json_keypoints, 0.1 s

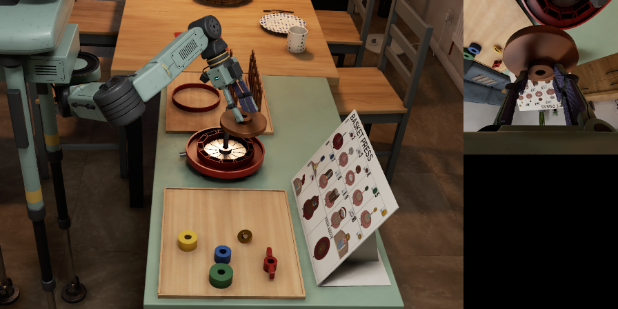R 691 -70 252, 47 -32 -82, 57 82 0, 47. Base. Camera 522 -1548 1187, 8 80 -59, 100 -5 7
{"arm": {"points": [634.0, -31.0, 350.6, 671.8, -97.2, 252.1, 709.5, -42.2, 252.3]}, "base": [0.0, 0.0, 0.000]}

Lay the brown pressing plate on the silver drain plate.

{"arm": {"points": [614.1, 19.2, 370.6, 658.5, -39.3, 272.1, 686.4, 5.4, 272.2]}}
